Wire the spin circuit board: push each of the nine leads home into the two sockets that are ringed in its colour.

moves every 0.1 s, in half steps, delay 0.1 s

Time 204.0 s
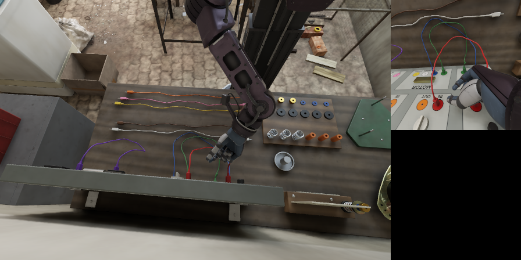C569 R514629276426519435526597498007t512525605i513553606m506536562r492535554l482532549e508568350

R594500496497492500500r500499501e547498471
R553504481499494501500l500501501e536508478
R511506465e523512487
R489506470500498500500e509514495
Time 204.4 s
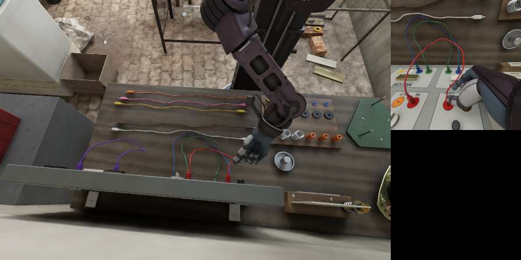C569 R526629272429517432526597498007t512525605i513553605m506537562r492534555l482533550e516569345

R487504482
R495500494
hold
hold
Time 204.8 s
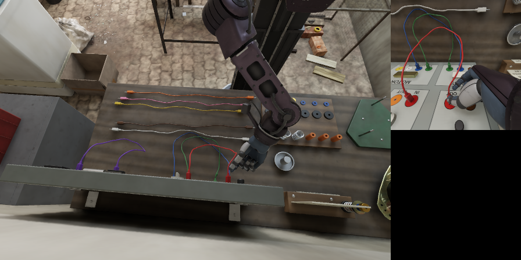C569 R524630269429518431526597498007t512525605i513553605m506537562r492534555l482533550e516570345

hold
hold
hold
R501498501
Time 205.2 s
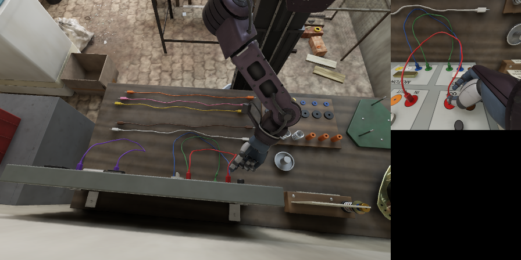C569 R524630269429518431526597498007t512525605i513553605m506537562r492534555l482533550e516570345

hold
hold
hold
hold
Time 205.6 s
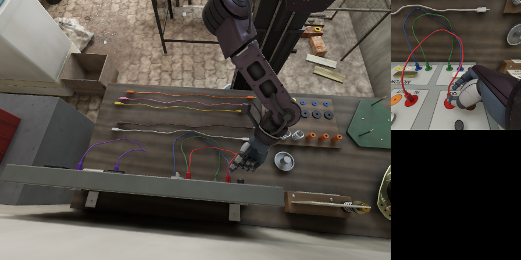C569 R524630269429518431526597498007t512525605i513553605m506537562r492534555l482533550e516570345

hold
hold
R500500500t500502500i500498500
R492502491t500505500i500495500
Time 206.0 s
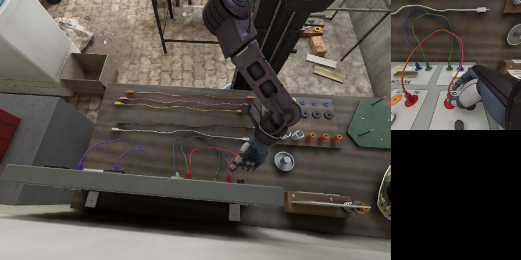C569 R524630269429518431526597498007t513525605i513553605m506537562r492534555l482533550e516570345

R484504482499498499500t500505500
R488502487t500505500i501494500
Rt500505500i501494500
R501498501t500505500i501494500
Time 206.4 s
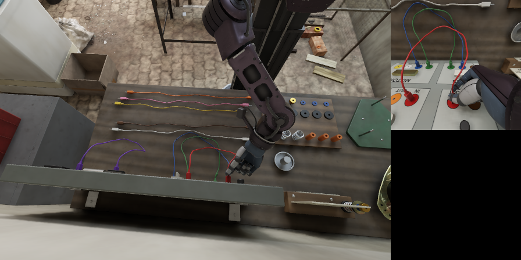C569 R521631266430518431527596498000t513531605i514547606m506537562r492534555l482533550e516571345

R503498500t500502499i500497499
R503498494t500509497i501491497m500500498r500500499l500500498
R502498490t501510497i502490497m500500497r500500497
R502496490t501512497i502490497l501500498
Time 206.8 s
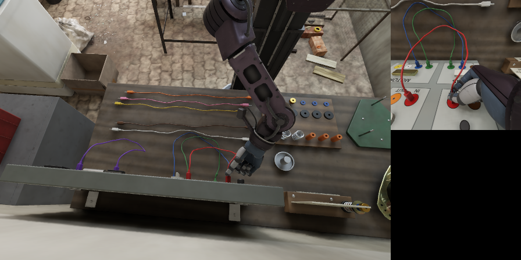C569 R521631266430518431527596498000t513530605i514544606m506537561r492534554l482533549e517572345

R502496490t500512497m500500497l501500498
R503498489m500500497r500500498
R502498487r500500498l500500498
R501500486m500500497r500500498l500500498
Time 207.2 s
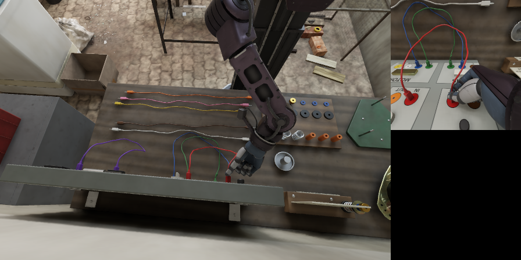C569 R521631265430518431527596498000t514532605i515545606m506537557r492534552l482533547e518572344

hold
R498498486m500500498r500501498l500501498
R498496486
hold
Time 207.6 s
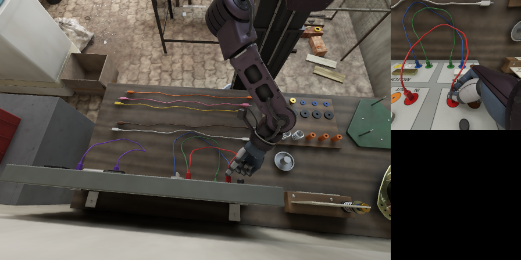C569 R521631265430518431526596498000t515532605i515545606m506537555r492534549l482534545e518572344

hold
R500500494m500501499r500501499l500501499
R500502503
R500502506
R501500507
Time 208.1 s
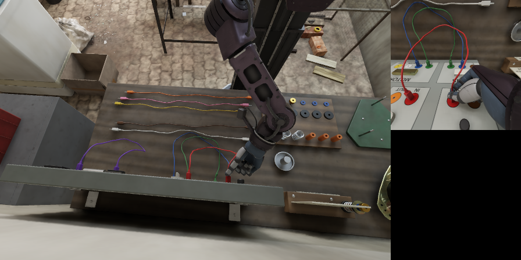C569 R521631266430518431526596498000t514532605i515545606m506538554r492535548l482535544e516572345

R504498507t499506498i500494498m500499502r500500501l500500501
R505498509t500497499i499503499m500499506l500499502
R514494515t500492499i498510499m500499507r500500504l500499504
R521494526499502501500t500492499i498511499m500500506r500499504
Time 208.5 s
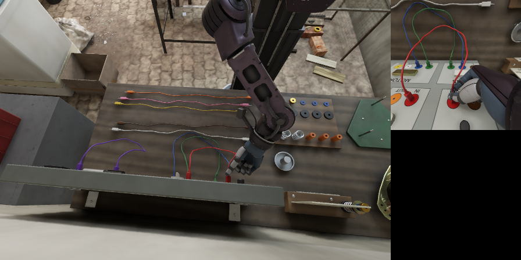C569 R521631266430518431526596498000t513530605i514546606m506536558r492535549l482534545e515571345

R519498550493508495500t500493500i499510499
R511508574486516488500t500497500i500504500l500500501
R485520587481524482500r500500502l500500501e446508533
R459532586475530479500l500500501e439518543
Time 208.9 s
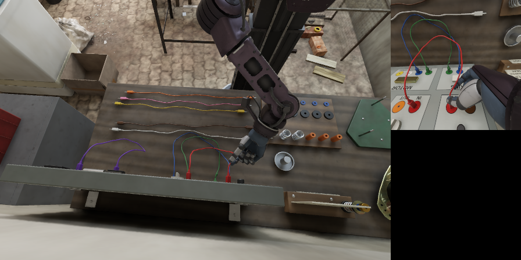C569 R524632279426517435531594489010t513523604i513556605m506537562r492534553l481534548e508571350

R450536578471536475500i500499500r500500502l501499502e441522546
R449534569470538473500e445532550
R454526556470538473500
R457526553470540473500
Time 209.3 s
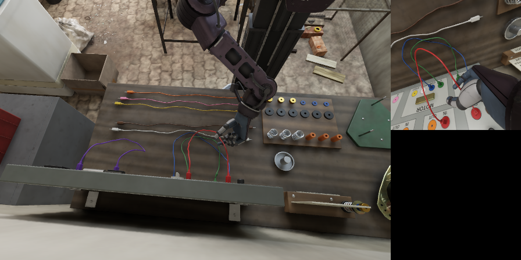C569 R512639295414521452542582461010t513523604i513556605m506537562r492534555l482533550e496577360

R461524549470538473500
R461522546470538473500
R463522545470538473500
R461522544469538475500
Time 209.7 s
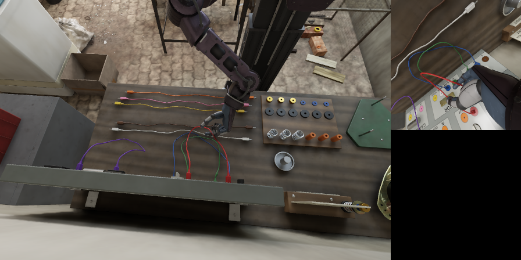C569 R503645306409530472541562433010t513523604i513556605m506537562r492534555l482533550e489583370

R460522545469538475500
R460522548469538472500
R457522550469540472500
R452524555470540473500
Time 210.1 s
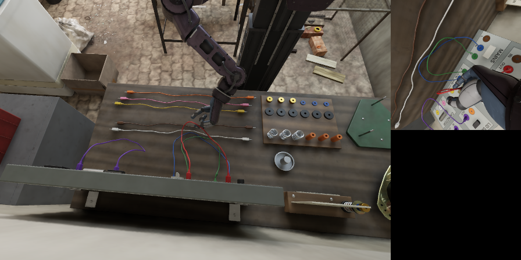C569 R494651316411545490528536411010t513523604i513556605m506537562r492534555l482533550e483587381

R448528561470538473500
R445532570470536473500
R447534578473532476500
R455532582478528482500
